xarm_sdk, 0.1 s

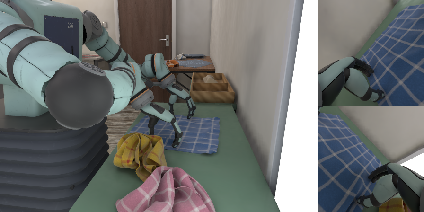R 407 -71 13, 0 0 -100, 99 -11 0, 47, tips 13 10 104, 18 69 106, 4 69 105. L 438 155 13, 0 0 -100, -99 13 0, 46, tips 12 -10 104, 18 -68 105, 4 -69 105. Base. Camera 489 -668 297, -15 95 -29, 99 15 -1
right.set_servo_cartesian([406.5, -70.7, 13.0, 179.8, -0.2, 83.6])
right.set_gripper_position(490)
right.move_thumb(12.6, 9.8, 104.5)
right.move_index(17.5, 68.9, 105.5)
right.move_middle(3.6, 68.9, 105.3)
left.set_servo_cartesian([437.7, 155.1, 12.6, -179.9, 0.1, -97.5])
left.set_gripper_position(489)
left.move_thumb(12.5, -9.5, 104.5)
left.move_index(17.8, -68.3, 105.3)
left.move_middle(3.5, -68.8, 104.9)
base.move(0.0, 0.0, 0.0)

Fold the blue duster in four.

right.set_servo_cartesian([406.4, -70.7, 10.7, 179.9, -0.1, 83.7])
right.set_gripper_position(473)
right.move_thumb(12.6, 11.9, 104.5)
right.move_index(17.5, 67.8, 105.5)
right.move_middle(3.6, 68.4, 105.3)
left.set_servo_cartesian([437.6, 155.2, 9.2, -180.2, 0.1, -97.6])
left.set_gripper_position(474)
left.move_thumb(12.6, -11.6, 104.5)
left.move_index(17.9, -67.3, 105.3)
left.move_middle(3.5, -69.2, 105.2)
base.move(0.0, -0.1, 0.0)
